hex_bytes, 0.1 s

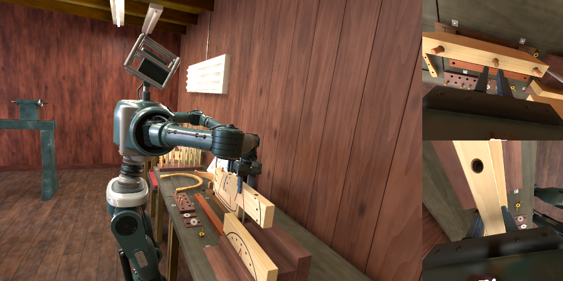R 173 374 898, 0 100 0, -93 0 -36, 38. L 142 401 1222, 0 100 0, 36 0 -93, 19. Base. Camera 653, 2 19 98, 100 -8 0

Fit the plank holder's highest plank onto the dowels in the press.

76F7F37E2800800800FF671078D85B800800800CCC800800800
